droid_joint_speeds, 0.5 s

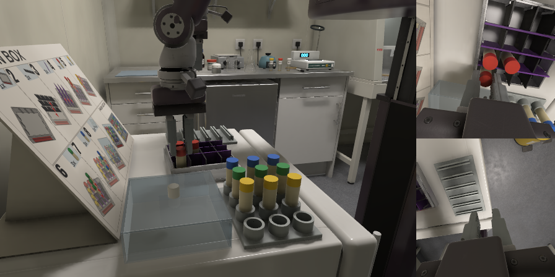R joints 3 35 35 87 0 22 -3, 450 -211 202, 0 0 -100, 1 -100 0, 22. L joints -11 76 16 56 0 32 -75, 532 95 72, -1 0 -100, -100 -6 1, 21. Torso joints 882. Base. Camera 577 602 276, -18 -92 -34, -98 20 0

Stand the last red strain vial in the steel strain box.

[0.00, 0.00, 0.00, 0.00, 0.00, 0.00, 0.00, 0.76, 0.00, 0.01, 0.00, 0.00, 0.00, 0.00, 0.00, 0.62, 0.000, 0.000, 0.000, 0.000]
